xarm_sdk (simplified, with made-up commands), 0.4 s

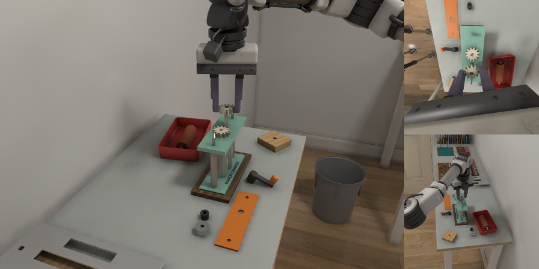R 734 163 162, 0 0 -100, 92 40 0, 33. Base. Camera 449 726 451, 46 -74 -49, -86 -51 -2
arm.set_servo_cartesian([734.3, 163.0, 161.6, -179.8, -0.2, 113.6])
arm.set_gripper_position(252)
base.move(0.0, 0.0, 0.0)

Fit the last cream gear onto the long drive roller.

arm.set_servo_cartesian([735.0, 162.8, 151.4, -180.1, 0.1, 113.6])
arm.set_gripper_position(0)
base.move(0.0, -0.1, 0.0)
